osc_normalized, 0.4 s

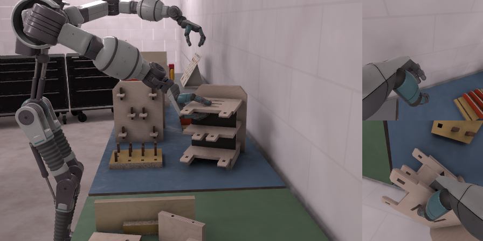R 754 -597 229, 95 -30 0, 2 6 -100, 9, tips 22 44 154, 34 72 155, 10 73 155. L 812 356 416, -1 -47 -88, -100 2 -1, 42, tips 21 -27 153, 34 -89 154, 9 -89 154. Base. Camera 549 -2011 565, 7 96 -26, 100 -7 -1

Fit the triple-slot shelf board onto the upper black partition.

[0.000, 0.000, 0.000, 0.000, 0.000, 0.000, 0.71, 0.000, -0.038, -0.004, 0.005, 0.040, -0.003, 0.001, 0.034, -0.003, 0.000, 0.000, 0.000, 0.000, 0.000, 0.000, 0.29, 0.000, 0.000, 0.000, 0.000, 0.000, 0.000, 0.000, 0.000, 0.000, 0.000, 0.000, 0.000]
